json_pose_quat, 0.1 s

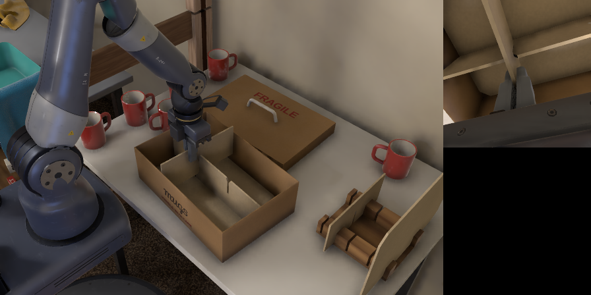R 386 -37 113, -1 -1 -100, -8 -100 1, 3. Base. Camera -147 -693 914, 51 53 -68, 72 -70 0
{"arm": {"position": [0.386, -0.037, 0.113], "rotation": [0.004, 0.999, -0.040, -0.003], "gripper": 0.003}, "base": [0.000, 0.000, 0.000]}

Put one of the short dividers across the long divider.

{"arm": {"position": [0.386, -0.037, 0.094], "gripper": 0.000}}
